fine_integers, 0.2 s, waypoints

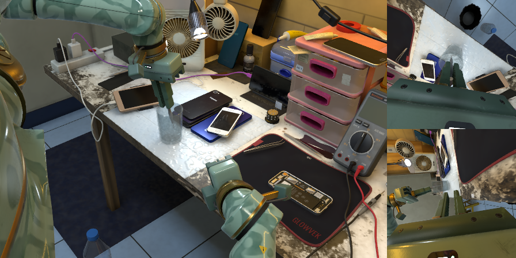R 452 298 58, 12 93 -34, 18 -36 -92, 13. L 417 510 108, 19 0 -98, -61 78 -12, 8. Camera 215 -235 568, 28 77 -57, 94 -34 0
45224,29791,5763,-19259,-928,-2316,1318,41733,50990,10756,-9824,27961,-967,770

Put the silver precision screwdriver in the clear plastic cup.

45229,29778,5765,-19254,-926,-2313,1318,41991,50981,9657,-9823,27936,-955,33
